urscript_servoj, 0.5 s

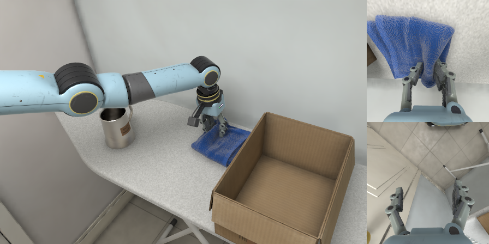R joints 30 0 86 0 -115 0, 516 -241 925, 0 0 -100, 0 100 0, 104. L joints 62 16 20 8 -75 27, 660 423 905, 14 3 -99, -66 75 -7, 25. Torso joints 530. Camera 463 -265 1568, 11 75 -65, 97 -21 -9
servoj([0.5186, -0.0006, 1.5072, -0.0009, -2.0115, -0.0001]) # right
rq_move(0) # right
servoj([1.0900, 0.2732, 0.3506, 0.1395, -1.3009, 0.4678]) # left
rq_move(193) # left
set_torso([0.530])

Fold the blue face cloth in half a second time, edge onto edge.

servoj([0.9895, 0.3052, 0.5242, 0.1799, -1.3793, 0.4624]) # left
rq_move(94) # left
